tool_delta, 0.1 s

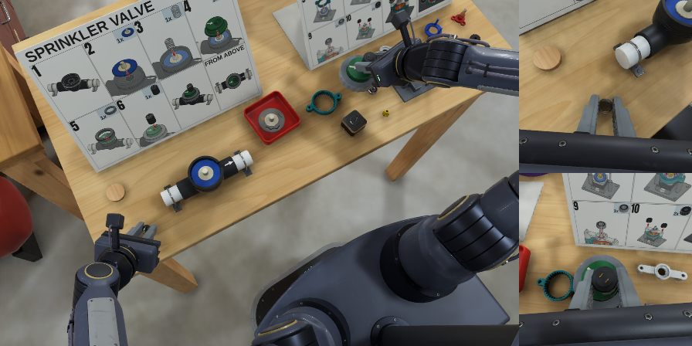R 235 839 547, -40 76 51, 79 0 62, 27. L -236 914 192, 12 78 61, 98 0 -19, 17. Base. Camera 936, 0 94 33, 100 0 0

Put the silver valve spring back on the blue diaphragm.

R500500500500500500473 L514500481500500500483
